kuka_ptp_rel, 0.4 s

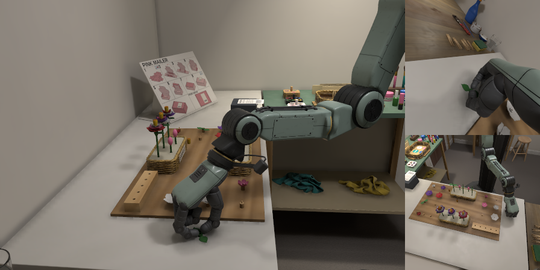R joints -68 19 79 0 -60 -1, 296 595 781, 0 0 -100, 36 93 0, 0, tips 22 43 128, 25 67 131, 8 52 88, -13 48 78. Torso joints 664. Base. Camera -197 1060 1261, 67 -66 -34, -72 -70 -4

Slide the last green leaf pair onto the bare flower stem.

PTP_REL {A1 0.22, A2 -0.12, A3 2.14, A4 0.15, A5 -2.02, A6 -0.23}
GRIP(0.3)
SET_thumb({thumb_x -0.5, thumb_y 1.1, thumb_z -0.1})
SET_index({index_x 0.1, index_y -1.6, index_z -0.7})
SET_middle({middle_x 0.0, middle_y 0.1, middle_z -3.2})
SET_ring({ring_x 0.0, ring_y 1.0, ring_z -3.0})
